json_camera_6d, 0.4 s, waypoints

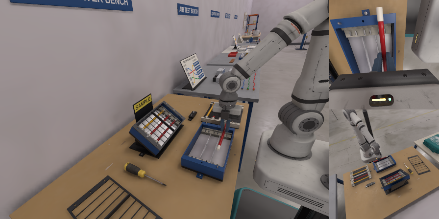R 277 90 708, 10 88 46, 87 15 -47, 10. Base. Camera 532, -8 -88 -46
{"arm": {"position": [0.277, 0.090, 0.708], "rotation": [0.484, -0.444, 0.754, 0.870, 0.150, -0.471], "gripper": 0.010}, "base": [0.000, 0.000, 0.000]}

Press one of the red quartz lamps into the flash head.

{"arm": {"position": [0.260, 0.126, 0.695], "rotation": [0.484, -0.445, 0.753, 0.869, 0.142, -0.474], "gripper": 0.000}, "base": [0.000, 0.000, 0.000]}
